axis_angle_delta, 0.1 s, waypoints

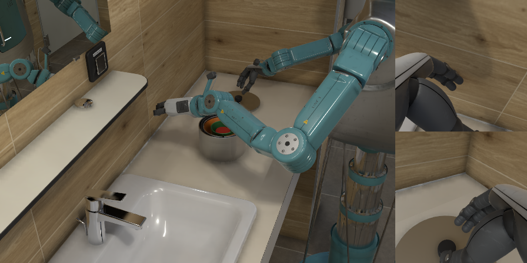R 553 -182 965, 41 36 -84, 66 -75 0, 42, tips 15 18 124, 21 75 125, 4 75 125. L 558 302 1125, 52 -62 -59, -77 -64 0, 86, tips 15 3 124, 21 -97 125, 4 -97 125. Base. Camera -221 1474 1960, 43 -72 -55, -87 -50 -3

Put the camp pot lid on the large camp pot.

right position: 0.8 0.6 -2.2; gripper: 4.2; thumb: 0.0 0.0 0.0; index: 0.0 0.0 0.0; middle: 0.0 -0.1 0.0
left position: 0.0 -0.1 0.0; rotation: 0.61 -0.28 -0.74 0.5; gripper: 8.5; thumb: 0.0 0.1 0.0; index: 0.0 0.0 0.0; middle: 0.0 0.1 0.0
base: 0.0 0.0 0.0
